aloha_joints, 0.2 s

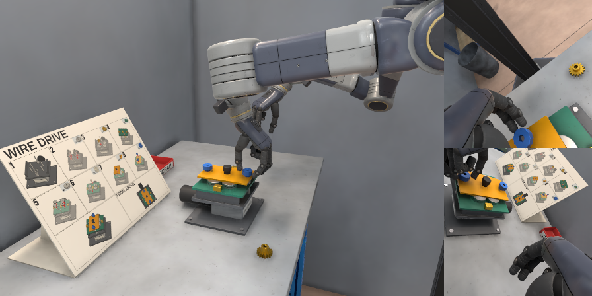R joints 79 50 -79 101 71 -74 -33, 450 -273 172, 0 0 -100, 71 71 0, 28, tips 15 25 125, 24 68 126, 6 69 126, -10 40 67, -21 39 60. L joints 5 79 -98 66 104 -89 -119, 427 -3 138, 23 0 -97, 97 0 23, 29, tips 15 -25 124, 24 -68 125, 6 -68 125, -10 -40 65, -22 -39 59. Torso joints 681. Base. Camera 194 794 486, 34 -88 -33, -93 -36 0
[0.085, 1.378, -1.715, 1.157, 1.820, -1.557, -2.083, 0.30, 0.015, -0.025, 0.124, 0.024, -0.068, 0.125, 0.006, -0.068, 0.125, -0.010, -0.040, 0.065, -0.022, -0.039, 0.059, 1.386, 0.880, -1.373, 1.767, 1.247, -1.299, -0.572, 0.29, 0.015, 0.025, 0.125, 0.024, 0.068, 0.126, 0.006, 0.069, 0.126, -0.010, 0.040, 0.067, -0.021, 0.039, 0.060, 0.681, 0.000, 0.000, 0.000]

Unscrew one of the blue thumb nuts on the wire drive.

[0.077, 1.379, -1.717, 1.152, 1.817, -1.559, -2.077, 0.24, 0.015, -0.029, 0.124, 0.024, -0.064, 0.125, 0.006, -0.064, 0.125, -0.010, -0.040, 0.066, -0.021, -0.039, 0.059, 1.386, 0.880, -1.373, 1.766, 1.248, -1.299, -0.573, 0.29, 0.015, 0.025, 0.125, 0.024, 0.068, 0.126, 0.006, 0.069, 0.126, -0.010, 0.040, 0.067, -0.022, 0.039, 0.059, 0.681, 0.000, 0.000, 0.000]
